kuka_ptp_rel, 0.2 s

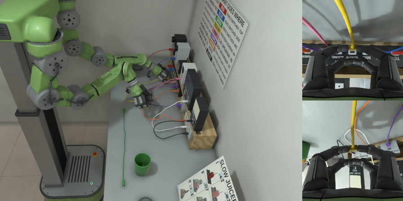R joints -40 -21 64 59 -3 -109 15, 514 -38 124, 54 -36 -76, 56 83 0, 14, tips 18 -13 130, 18 17 131, -18 5 131, -18 -5 131. L joints 20 1 41 40 42 -37 -121, 700 348 43, 82 0 -57, 0 100 0, 14, tips 18 15 131, 18 -16 130, -18 -4 130, -18 7 130. Torso joints 802. Base. Camera 368 -1008 1070, 12 73 -68, 99 -8 9

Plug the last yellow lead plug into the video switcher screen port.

R: GRIP(0.0)
L: PTP_REL {A1 -0.67, A2 2.47, A3 -1.13, A4 -1.49, A5 -0.89, A6 0.96, A7 0.34}
L: GRIP(0.0)
